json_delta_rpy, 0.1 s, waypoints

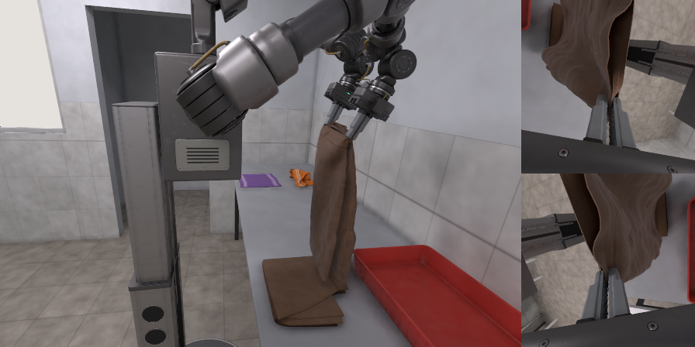R 466 -76 538, -42 9 -90, 91 2 -42, 4. L 465 73 556, -42 -8 -90, -91 1 42, 5. Base. Camera 66 -732 638, 19 93 -30, 98 -19 4

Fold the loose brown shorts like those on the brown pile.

{"right": {"position": {"x": -0.4, "y": 0.7, "z": 0.3}, "rotation": {"roll": -0.4, "pitch": -0.4, "yaw": 0.0}, "grip": 0.00}, "left": {"position": {"x": -0.3, "y": 0.8, "z": 0.6}, "rotation": {"roll": 0.1, "pitch": -0.1, "yaw": -0.2}, "grip": 0.00}, "base": {"forward": 0.0, "left": 0.0, "turn_left": 0.1}}
